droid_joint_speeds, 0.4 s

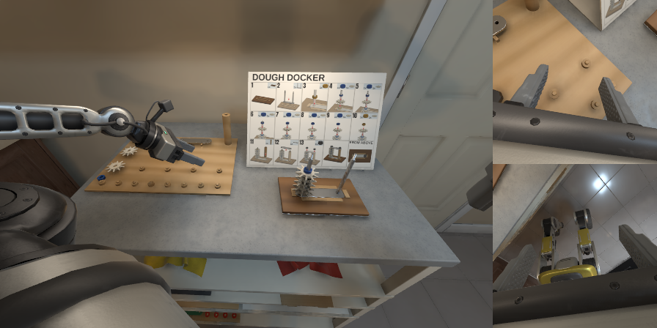R joints 107 35 -65 113 -61 115 -93, 319 -121 289, 0 0 -100, 0 -100 0, 110. L joints 60 112 -80 121 -70 26 -26, 377 423 85, 66 -27 -71, -38 -93 0, 68. Torso joints 410. Base. Head 35 40. Camera 110 49 413, 63 44 -64, 57 -82 0

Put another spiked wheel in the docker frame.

[0.00, 0.00, 0.00, 0.00, 0.00, 0.00, 0.00, 0.00, 0.53, 0.30, -0.53, -0.53, 0.87, 0.45, -1.24, 0.38, -0.002, 0.000, 0.000, 0.000, 0.00, 0.00]
